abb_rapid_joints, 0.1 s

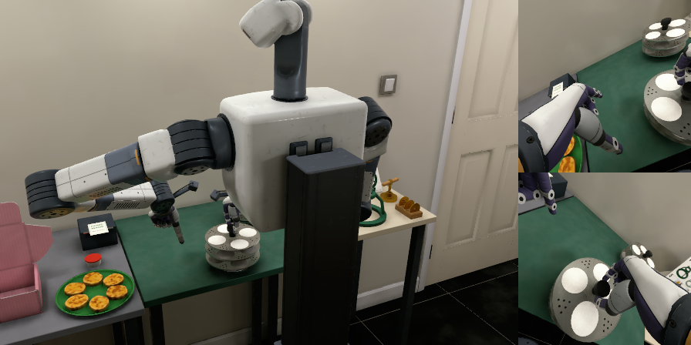R joints 23 18 -63 112 -5 -89 64, 431 -8 140, 0 0 -100, 100 2 0, 22, tips 15 22 124, 15 73 125, 7 45 62, -10 42 56, -22 42 51. L joints 51 60 -91 121 16 -50 92, 451 173 156, 0 -26 -97, -100 0 0, 71, tips 15 12 123, 16 -106 124, 6 -44 74, -10 -40 66, -22 -39 60. Torso joints 891. Base. Camera -887 499 937, 84 -38 -39, -41 -91 1
T_ROB_R: MoveAbsJ [22.7,18.2,-63.2,111.9,-4.5,-88.9,63.6], vmax, fine, tool0;
T_ROB_R: g_MoveTo 21.7;
T_ROB_R: Set_thumb [14.7,22.2,124.1];
T_ROB_R: Set_index [15.2,72.9,125.4];
T_ROB_R: Set_middle [6.5,44.8,62.5];
T_ROB_R: Set_ring [-10.2,42.5,56.0];
T_ROB_R: Set_little [-21.9,41.5,51.3];
T_ROB_L: MoveAbsJ [50.8,59.7,-90.8,120.8,15.5,-50.1,92.2], vmax, fine, tool0;
T_ROB_L: g_MoveTo 71.5;
T_ROB_L: Set_thumb [15.1,11.8,123.0];
T_ROB_L: Set_index [15.6,-105.7,123.7];
T_ROB_L: Set_middle [6.5,-43.6,74.3];
T_ROB_L: Set_ring [-9.5,-40.5,66.2];
T_ROB_L: Set_little [-21.5,-39.1,59.8];
Set_torso [891.4];
Set_base [0.0,0.0,0.0];

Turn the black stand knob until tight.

T_ROB_R: MoveAbsJ [28.7,27.3,-66.5,113.5,11.6,-71.7,45.7], vmax, fine, tool0;
T_ROB_R: g_MoveTo 28.4;
T_ROB_R: Set_thumb [15.1,17.0,124.1];
T_ROB_R: Set_index [15.6,76.7,125.5];
T_ROB_R: Set_middle [6.5,44.1,69.1];
T_ROB_R: Set_ring [-10.2,41.5,59.9];
T_ROB_R: Set_little [-21.4,40.0,54.4];
T_ROB_L: MoveAbsJ [50.8,59.6,-90.8,120.7,15.6,-50.0,92.2], vmax, fine, tool0;
T_ROB_L: g_MoveTo 71.1;
T_ROB_L: Set_thumb [15.4,11.5,122.9];
T_ROB_L: Set_index [15.6,-105.9,123.8];
T_ROB_L: Set_middle [6.5,-43.6,74.4];
T_ROB_L: Set_ring [-9.5,-40.5,65.5];
T_ROB_L: Set_little [-21.4,-39.2,59.9];
Set_base [0.0,-0.1,0.0];
